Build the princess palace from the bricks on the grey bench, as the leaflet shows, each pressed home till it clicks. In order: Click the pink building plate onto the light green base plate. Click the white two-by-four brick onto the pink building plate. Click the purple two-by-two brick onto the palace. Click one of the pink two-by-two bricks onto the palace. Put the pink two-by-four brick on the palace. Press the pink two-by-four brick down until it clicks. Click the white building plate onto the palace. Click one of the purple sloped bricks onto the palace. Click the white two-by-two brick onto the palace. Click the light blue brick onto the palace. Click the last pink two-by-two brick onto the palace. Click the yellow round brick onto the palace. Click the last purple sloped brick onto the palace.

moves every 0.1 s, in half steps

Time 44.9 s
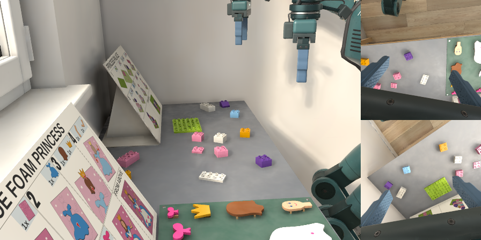C518 R552539571500600500470500405110e606497621 L571548471499600500470500405110e627498421

hold
hold
B501503500
B502507501
B503510502
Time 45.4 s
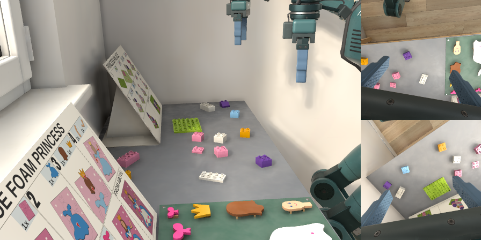C518 R551539569500600500470500405110e606497620 L570548469499600500470500404110e627498420

B504513502
B505516502
B505519502
B506522503
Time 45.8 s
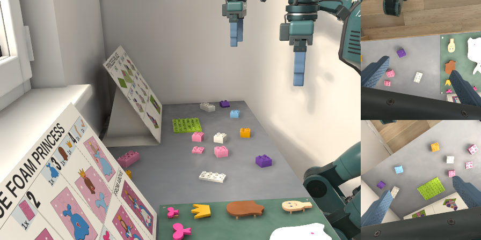C518 R547539562500600500471500404110e601497613 L566548462499600500471500404110e623498414

B507524503
B508526504
B508529504
B509531504
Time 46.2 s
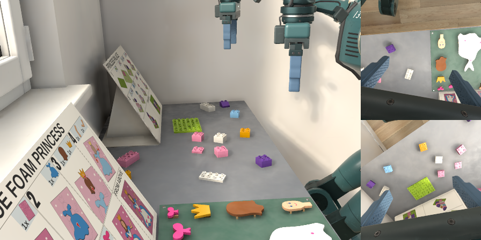C518 R539539550500600500472500404110e594497603 L560548450499600500472500404110e618498403

B510533504
B510534505
B510535505
B510537505
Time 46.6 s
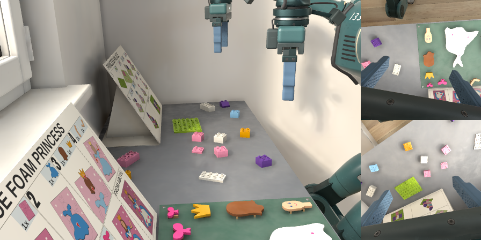C518 R531539535500600500473500404110e584497588 L553548435499600500474500404110e612498389

B511538505
B511539505
B511539505
B511538505
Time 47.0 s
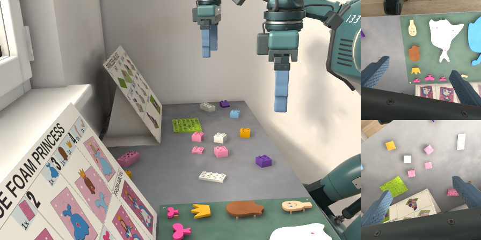C518 R521539518500600500475500403110e574497572 L545548418499600500475500403110e605498373

B511538505
B511538505
B511538505
B511537505
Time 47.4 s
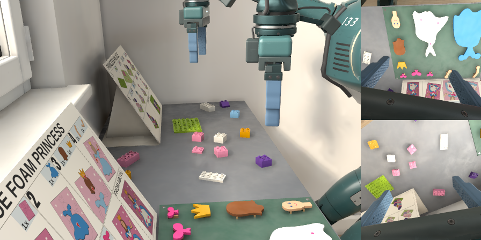C518 R512539501500600500476500403110e564497556 L537548402499600500477500403110e598498358

B510535505
B510533505
B509532504
B509531504
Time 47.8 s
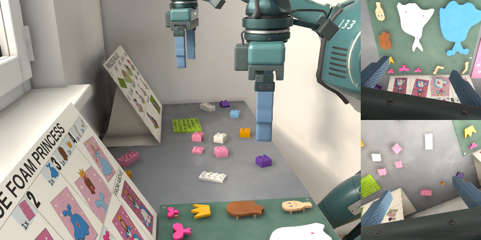C518 R504539486500600500478500403110e555497541 L531548387499600500478500402110e592498344

B508528504
B508525503
B507523503
B506521503
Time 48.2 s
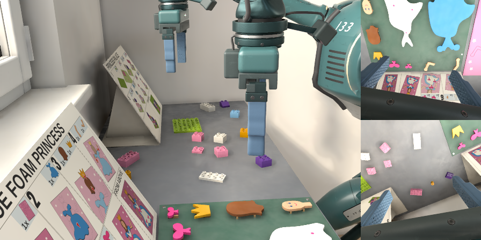C518 R498539475500600500479500402110e549497530 L526548376499600500479500402110e587498333

B505518503
B504515502
B503511501
B503508501
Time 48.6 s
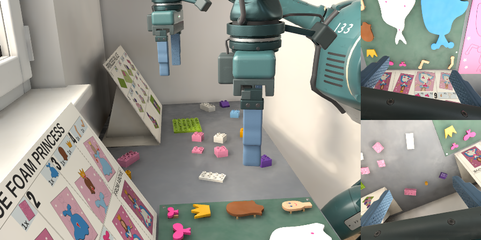C518 R495539468500600500479500402110e545497523 L523548370499600500480500402110e585498326

B502505501
hold
hold
hold
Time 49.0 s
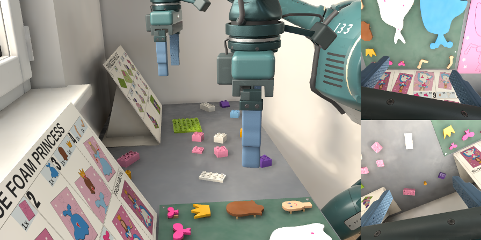C518 R495539467500600500479500402110e544497522 L523548369499600500480500402110e584498325

hold
hold
R507522517500500500460
R514548537500502500460
R518566554500502500460
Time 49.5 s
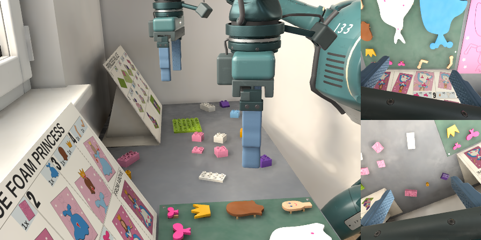C518 R496544471500600500479500402101e544499528 L523548369499600500480500402110e584498325

R521574560500502500460
R524580565500502500460e517528570
R524580565500502500460
R524578563500504498460
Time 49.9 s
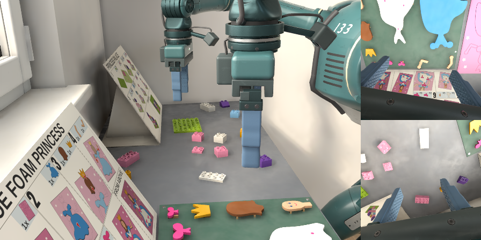C518 R500559483499600500478500403069e548505543 L523548369499600500480500402110e584498325

R524580563500504498465
R522580564
R522580564500502500500
R524580563e531530548
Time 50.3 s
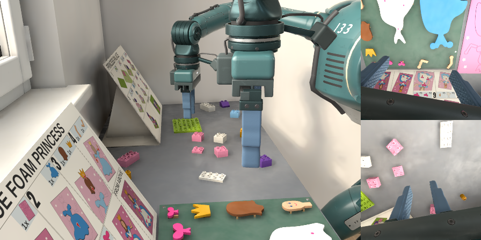C518 R506579499500600500475500403030e553514556 L523548369499600500480500402110e584498325

R524580563500502500500
R521574556
R518566550500502500500
R513556534
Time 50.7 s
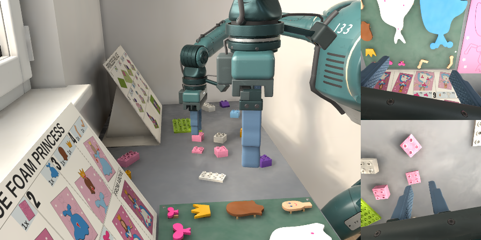C518 R511596512500600500474500404030e560522564 L523548369499600500480500402110e584498325

R507544521
R502524511
hold
hold
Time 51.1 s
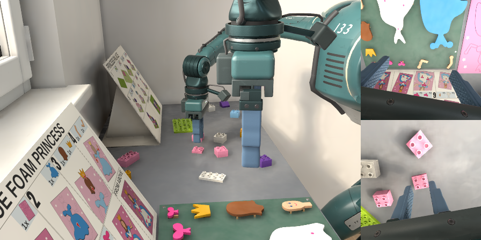C518 R512602515500600500473500404030e561525566 L523548369499600500480500402110e584498325

hold
R498518500500502500500
R498538502
R497540504e491514492
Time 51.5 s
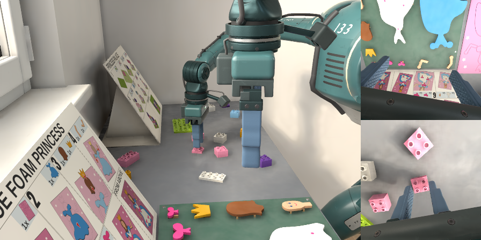C518 R511607515500600500472500404030e560527565 L523548369499600500480500402110e584498325

R498530502
R500516500
hold
hold
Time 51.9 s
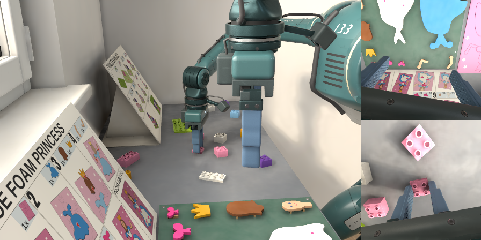C518 R511610515500600500472500404029e560528565 L523548369499600500480500402110e584498325

R500502500500500500471
hold
hold
hold
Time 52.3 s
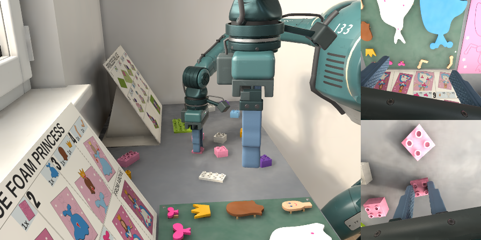C518 R511610515500600500472500404025e560528565 L523548369499600500480500402110e584498325

R500486502
R499458504
R494442523500496500500
R485450556500490500500
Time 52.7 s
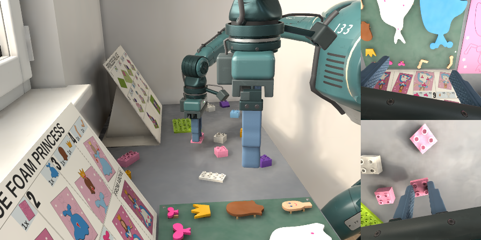C518 R510601519500600500475500403025e562525566 L523548369499600500480500402110e584498325

R476470583500486500500
R472490595500484500500e527496521
R471504601500482500500e525500518
R473508601500482500500
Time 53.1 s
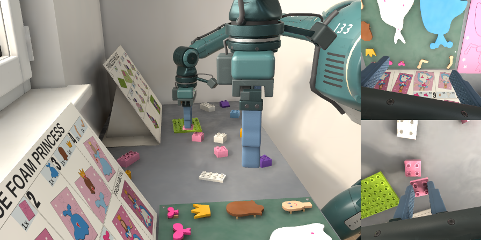C518 R505599537500600499486499401025e568524571 L523548369499600500480500402110e584498325

R473508601502482500500
R473506601502482500500
R474506597502484500500
R476508587502486500500
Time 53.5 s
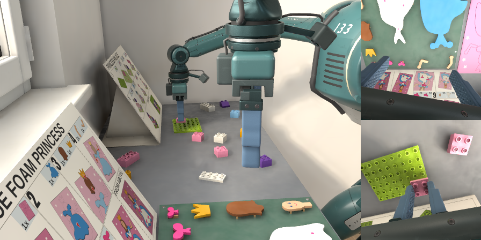C518 R499600562500600500500500400025e570527573 L523548369499600500480500402110e584498325

R480514570502488500500
R486520548500492500500e491510492
R492520527500496500500e491506494
R496516512502498500500e496504497
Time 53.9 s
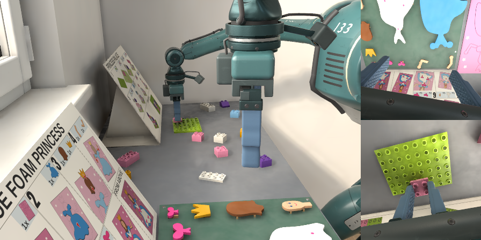C518 R496604571500600500505500400025e568529572 L523548369499600500480500402110e584498325

R500510502
hold
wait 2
R500502500
R500506500
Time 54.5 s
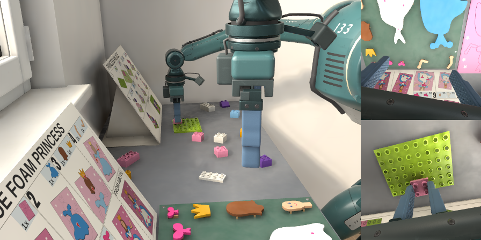C518 R496605571500600500505500400025e568530572 L523548369499600500480500402110e584498325

R498508500
R498506500
R500504500
R500504500
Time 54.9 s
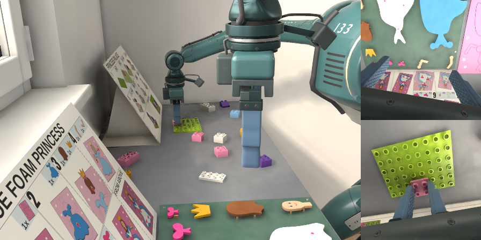C518 R496607571500600500505500400025e568531571 L523548369499600500480500402110e584498325

R500504500
R500504500
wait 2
R500508500
R500514500
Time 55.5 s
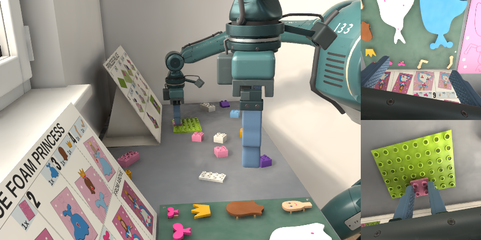C518 R496607571500600500505500400025e568531571 L523548369499600500480500402110e584498325

R500520500
R502522500
R502518500
hold
R502510500
R502502500
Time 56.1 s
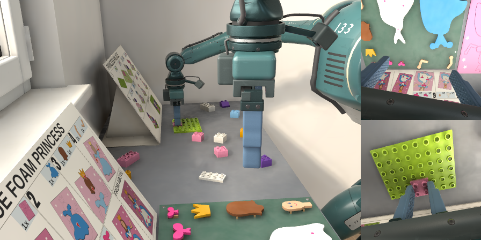C518 R496608571500600500505500400025e568532571 L523548369499600500480500402110e584498325

R502498500
R500498500
hold
hold
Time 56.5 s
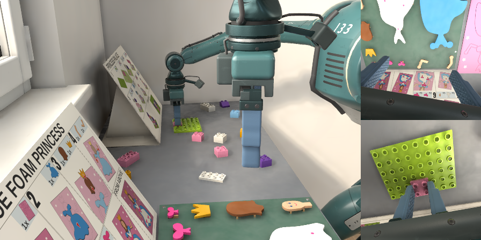C518 R496608571500600500505500400025e568531571 L523548369499600500480500402110e584498325

hold
R500498500500500500527
hold
R500500500
hold
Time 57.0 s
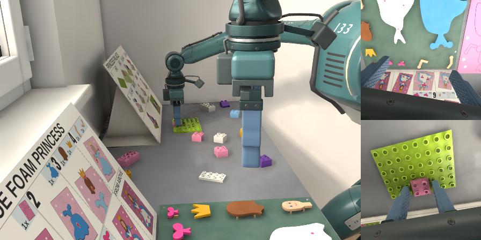C518 R496607571500600500505500400045e568531571 L523548369499600500480500402110e584498325

hold
hold
R502486502500504500500
R505462507500510500500
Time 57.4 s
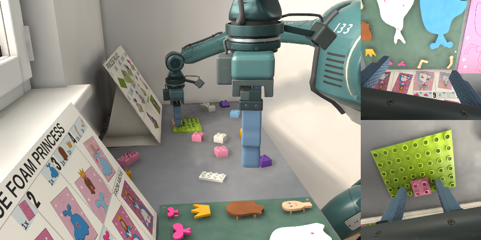C518 R496607571500600500504500400052e568531571 L523548369499600500480500402110e584498325

R516454525500522500500
R534464554500540502500e541480525
R547480575500552500500e548482526
R552492579500556500500
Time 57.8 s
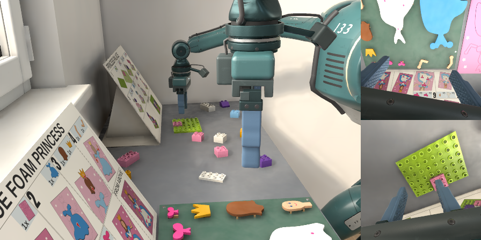C518 R503599581500600500477500403052e576527576 L523548369499600500480500402110e584498325

R553498582500556500500
R553500584500556500500
R553500584500556500500
R553502582500556500500
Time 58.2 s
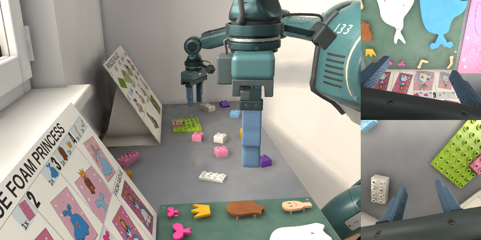C518 R513599597500600500442500418052e586528581 L523548369499600500480500402110e584498325

R550502577500552500500
R546502568500546500500
R536508554500536498500e510502502
R524516538500524498500
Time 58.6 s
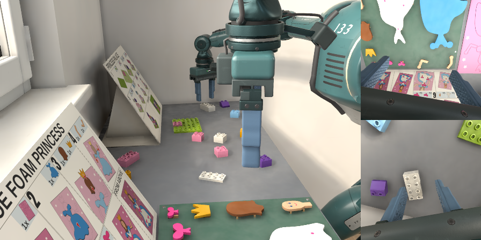C518 R525600614500600500415500448052e590529582 L523548369499600500480500402110e584498325

R513516522502514500500
R505510509
hold
hold
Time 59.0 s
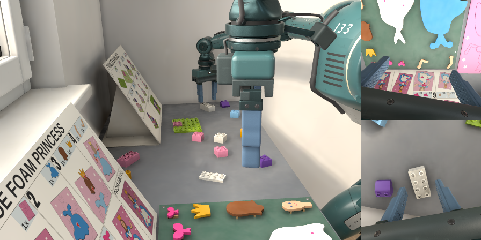C518 R527602617500600500411500454052e590530582 L523548369499600500480500402110e584498325

hold
R500514502500498500500
R502528502500496500500
R502530502
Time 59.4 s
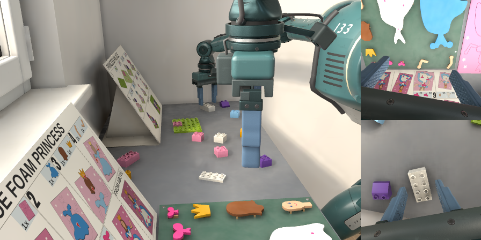C518 R527606618500600500412500452052e590531582 L523548369499600500480500402110e584498325

R500522502500498500500
R500512502
hold
R500500500
hold
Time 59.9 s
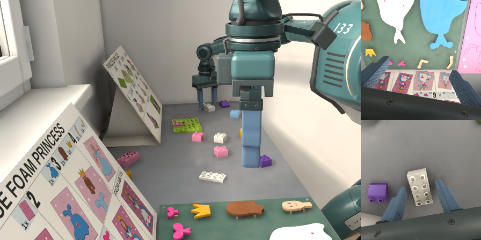C518 R527608618500600500413500451052e589532582 L523548369499600500480500402110e584498325

R500500500500500500460
R500500500500500500460
R500500500500500500460
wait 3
R500500500500500500460
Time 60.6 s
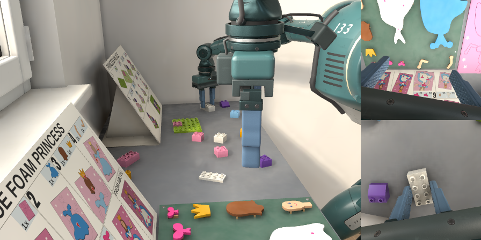C518 R527608618500600500413500451031e589532582 L523548369499600500480500402110e584498325

R500500500500500500467
hold
hold
R500496498
R495476491
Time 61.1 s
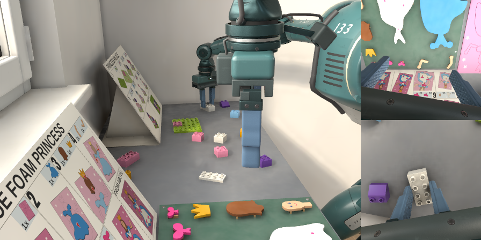C518 R527608618500600500413500451031e589532582 L523548369499600500480500402110e584498325

R487456480500502500500
R474460451500512500500e500476500 Le500500500
R460476424500524500500e490478496
R454486411498528500500
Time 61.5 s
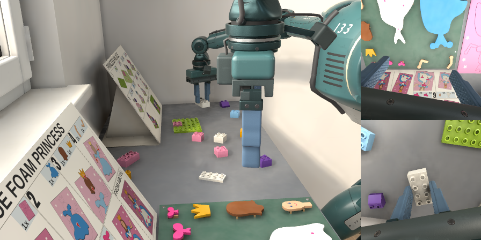C518 R520600605500600501407500462031e589528582 L523548369499600500480500402110e584498325

R454492409498528500500
R452494409500530500500
R452496411500530500500
R457498418500526502500e466488484
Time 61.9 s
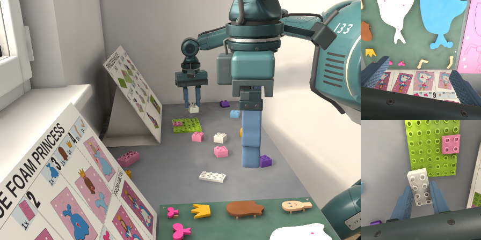C518 R509599586500600500401500483031e582527579 L523548369499600500480500402110e584498325

R463500429500524502500
R472508447498518500500
R481518465498510500500
R492518485
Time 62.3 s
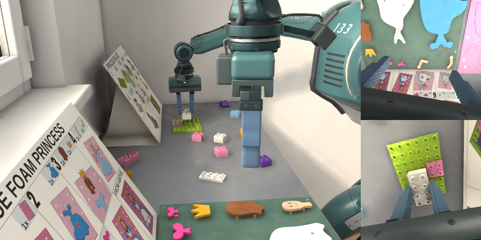C518 R504600576500600500400500494031e576526576 L523548369499600500480500402110e584498325

R497510495
R500504500
hold
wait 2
R502506500
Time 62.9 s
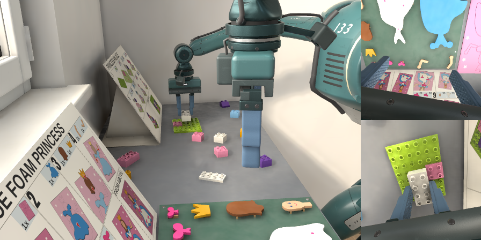C518 R504602575500600500400500495031e576527576 L523548369499600500480500402110e584498325

R504512499
R502512498
R500510500
R498508500
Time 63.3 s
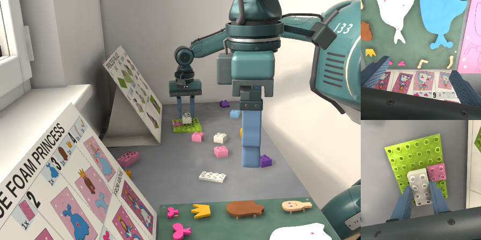C518 R504604575500600500400500495031e576528576 L523548369499600500480500402110e584498325

R498506500
R498504500
R500504500
R500504500
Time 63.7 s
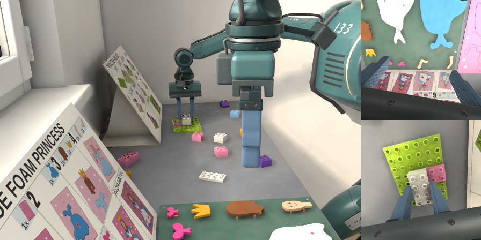C518 R504605575500600500400500494031e575528576 L523548369499600500480500402110e584498325

R500504500
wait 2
R500512500
R500520500
R502528500
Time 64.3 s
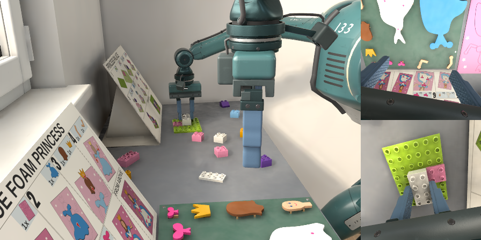C518 R504606575500600500400500495031e575528576 L523548369499600500480500402110e584498325

R502534500
R502534500
hold
R502516500
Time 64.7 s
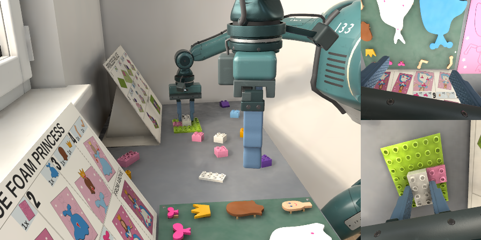C518 R504607575499600500400499495031e575529576 L523548369499600500480500402110e584498325

R502506500
R502502500
R500500500
hold
hold
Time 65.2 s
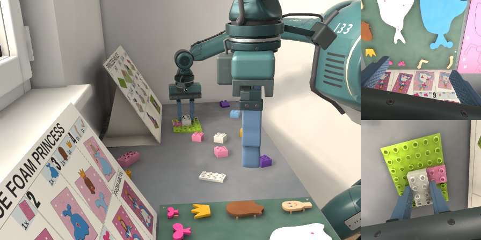C518 R504607575500600500400500495031e575529576 L523548369499600500480500402110e584498325

R500500500500500500521
hold
hold
hold
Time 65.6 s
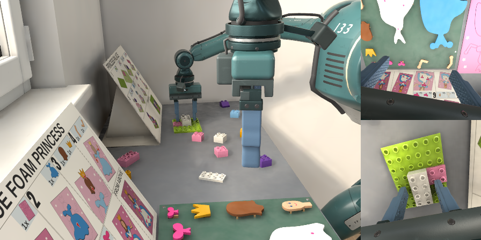C518 R504607575500600500400500495052e575529576 L523548369499600500480500402110e584498325

hold
hold
R500486498500498500500
R503460494500496500500
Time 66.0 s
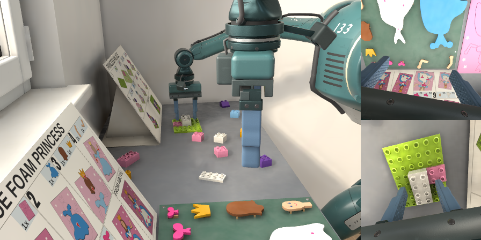C518 R504604575500600500400500494052e575529576 L523548369499600500480500402110e584498325

R514448476500484500500e521474509
R531458446500464500500e528474513
R543476424500452500500e530482513
R548492415500448498500e525490510
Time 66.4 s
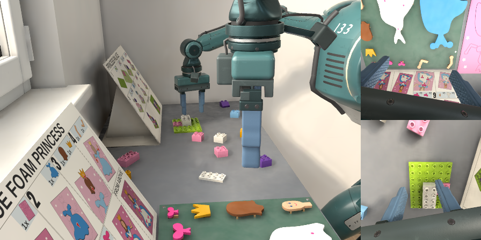C518 R511596562499600501406499466052e581524579 L523548369499600500480500402110e584498325

R551502413498446498500e517496507
R551504411498446498500e510496504
R551504411498448500500
R551504411498448500500
